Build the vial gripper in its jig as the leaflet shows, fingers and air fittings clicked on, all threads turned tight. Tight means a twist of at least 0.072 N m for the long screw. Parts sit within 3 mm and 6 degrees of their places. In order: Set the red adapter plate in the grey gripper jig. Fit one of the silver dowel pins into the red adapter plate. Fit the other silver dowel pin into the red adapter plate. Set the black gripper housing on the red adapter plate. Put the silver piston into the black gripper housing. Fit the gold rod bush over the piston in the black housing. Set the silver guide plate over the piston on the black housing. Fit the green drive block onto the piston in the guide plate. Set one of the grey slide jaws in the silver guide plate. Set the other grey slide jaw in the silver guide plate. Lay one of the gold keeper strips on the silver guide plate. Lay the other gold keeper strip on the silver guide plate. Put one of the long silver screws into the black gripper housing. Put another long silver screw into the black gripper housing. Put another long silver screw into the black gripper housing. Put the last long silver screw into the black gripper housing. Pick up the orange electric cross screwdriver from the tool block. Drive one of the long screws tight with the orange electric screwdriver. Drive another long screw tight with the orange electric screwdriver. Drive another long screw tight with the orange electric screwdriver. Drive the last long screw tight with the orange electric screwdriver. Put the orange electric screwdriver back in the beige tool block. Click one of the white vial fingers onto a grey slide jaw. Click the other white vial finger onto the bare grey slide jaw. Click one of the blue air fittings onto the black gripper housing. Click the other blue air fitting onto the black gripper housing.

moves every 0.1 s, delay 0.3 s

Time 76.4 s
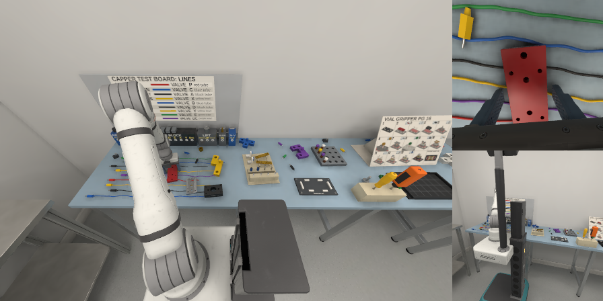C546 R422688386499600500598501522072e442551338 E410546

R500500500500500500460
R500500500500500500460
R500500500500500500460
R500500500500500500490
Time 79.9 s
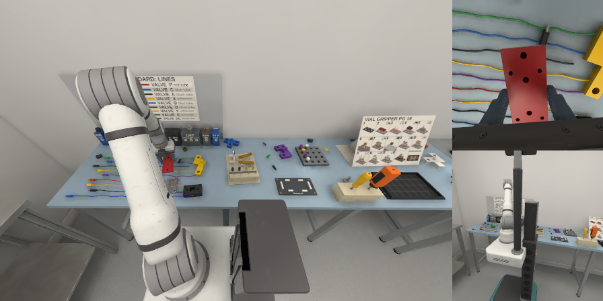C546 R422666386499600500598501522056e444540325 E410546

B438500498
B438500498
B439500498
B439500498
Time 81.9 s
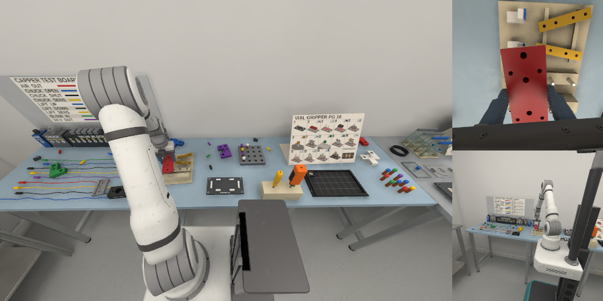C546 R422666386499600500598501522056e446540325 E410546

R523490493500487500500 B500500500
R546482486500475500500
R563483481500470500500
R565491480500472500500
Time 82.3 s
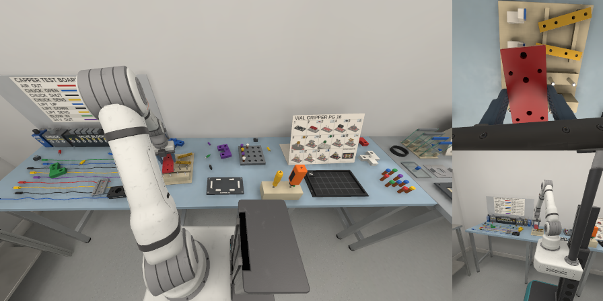C546 R423666385499600500597501523056e447540325 E410546

R565498481499473499500
R567499480499473499500
R568499480500473499500
R567500480500473500500
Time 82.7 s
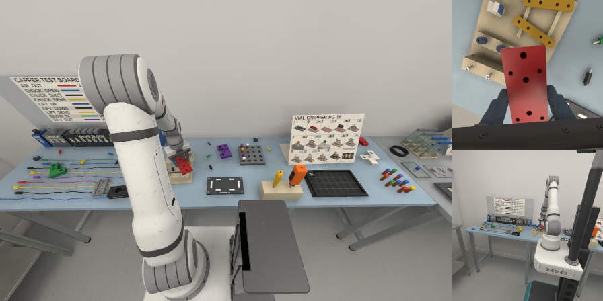C546 R451661378499600500578501563056e462532317 E410546

R566500480500473500500
R566504480500472499500
R562514482500469499500
R554527484500468499500
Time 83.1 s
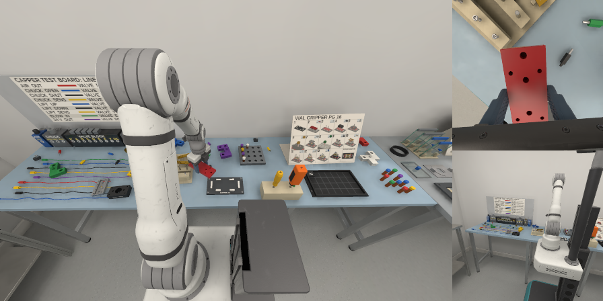C546 R474661371499600500553501585056e470529313 E410546

R536539490500472499500
R519543495500479499500
R506530498500488500500
R501513500500496500500
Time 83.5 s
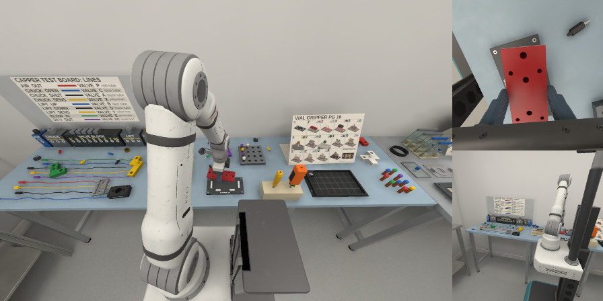C546 R498668364500600500513500599056e482531313 E410546

R500501500
hold
hold
hold
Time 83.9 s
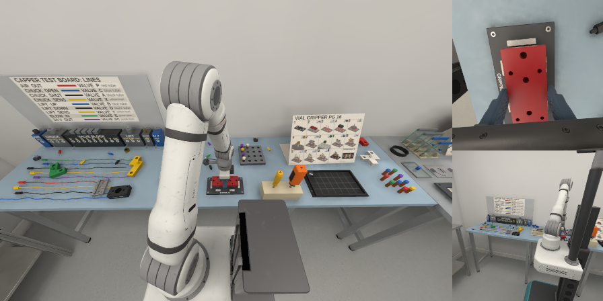C546 R500679363500600500499500600056e487537323 E410546

R500505498
R500511498
R500513498
R500509499
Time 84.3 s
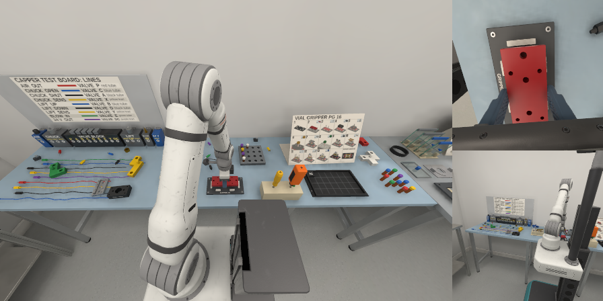C546 R500679363500600500499500600056e487537323 E410546

R500505499
R500503499
R500504500
R500505500
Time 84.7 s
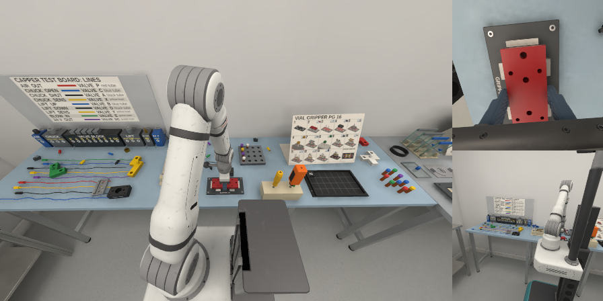C546 R500684363500600500499500600056e489540326 E410546

R500504500
hold
hold
R500501500500500500510
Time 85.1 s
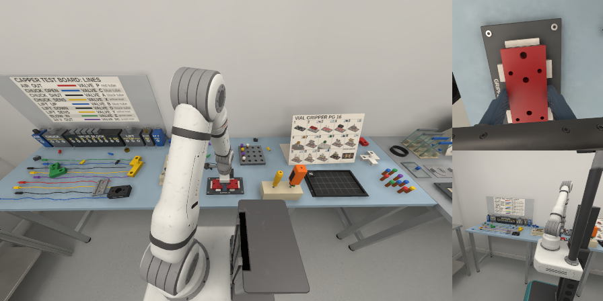C546 R500686363500600500499500600056e489541328 E410546

hold
hold
hold
R499491500
R499474500500499499500
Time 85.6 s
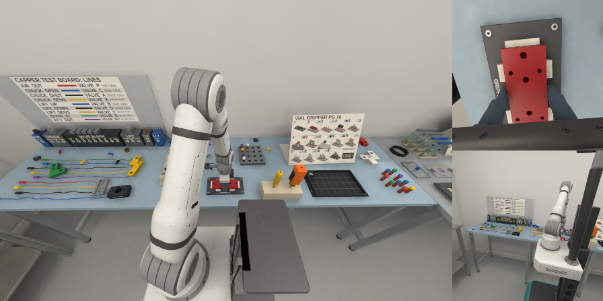C546 R501686363500600500499500600065e489541328 E410546

R493457503500498499460
R482447508500498500460
R466453516500498501460
R451470522500498500465
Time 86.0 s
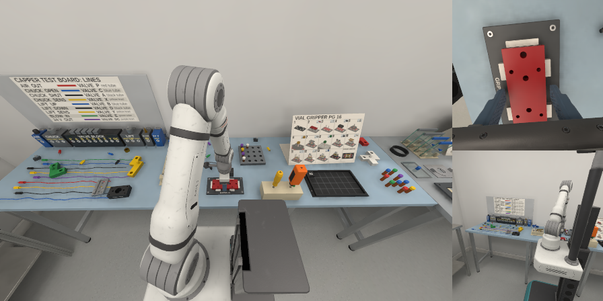C546 R500682363501600500499500600066e488538325 E410546

R441487527500497500500
R437496530
R437500530500498501500
R436501530500498501500
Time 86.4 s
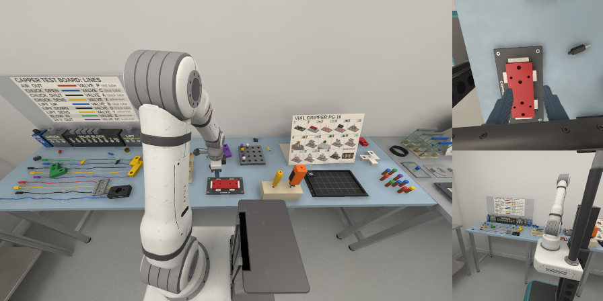C546 R488664368501600501496499600039e477530314 E410546

R438506529500497501500
R441515527
R456518520500498501500
R477512511
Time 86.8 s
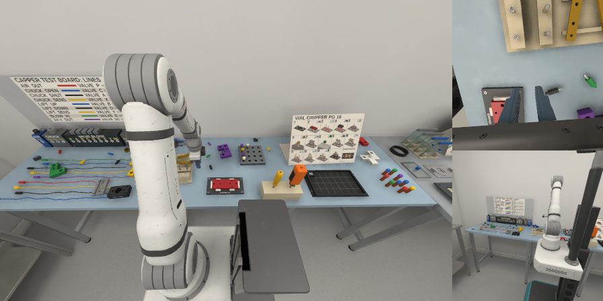C546 R462663380501600500492500600022e466533319 E410546

hold
hold
hold
hold
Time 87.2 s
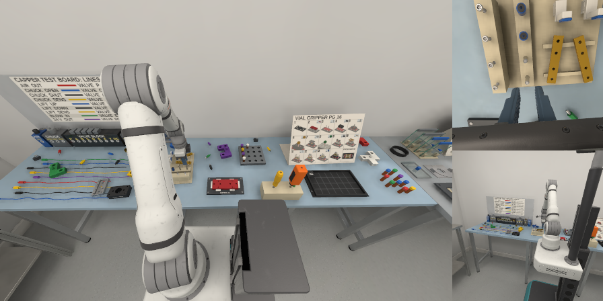C546 R445668388500600500489500599022e457539327 E410546

R499514499
R499528499500501500500
R499533499
R500525500
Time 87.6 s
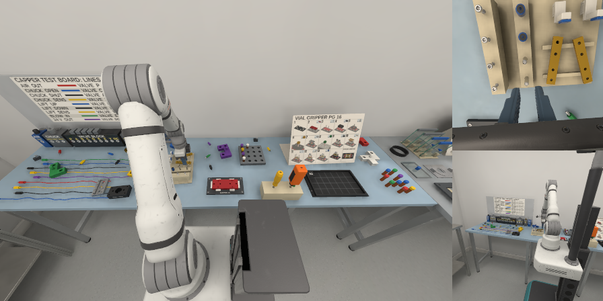C546 R445668388500600500489500599022e457539328 E410546

R500514499
R500507500
hold
hold
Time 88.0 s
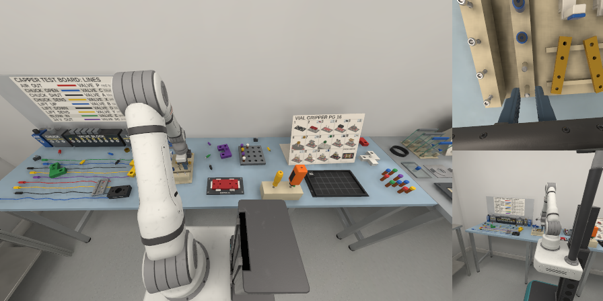C546 R444679387500600500490500600022e456544334 E410546

R500499500500500500478
hold
hold
hold
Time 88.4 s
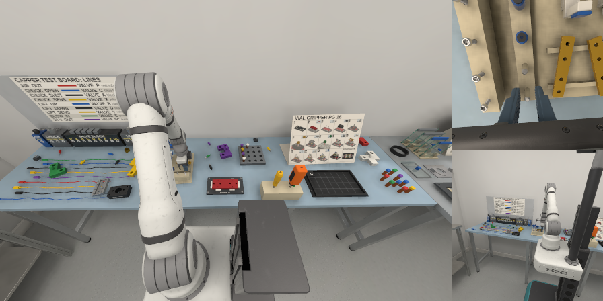C546 R444681387500600500490500600022e456545335 E410546

hold
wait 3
R500490500
R501478500500502500500
R505464497500507500500
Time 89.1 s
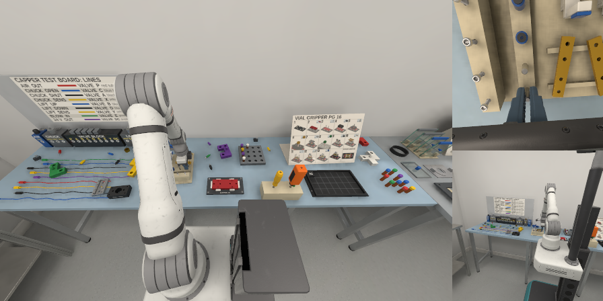C546 R444681387500600500490500600007e456545335 E410546

R513459493500514500500
R529465485500520500500
R544477477500523500500
R553489473499523500500
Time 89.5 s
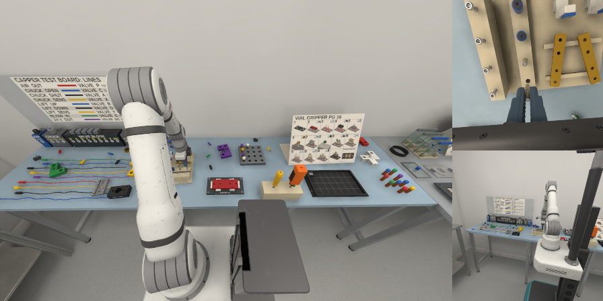C546 R447669386500600500500500600007e458538327 E410546

R556496472499522500500
R556500471499521499500
R557502471500521499500
R556507471500522499500
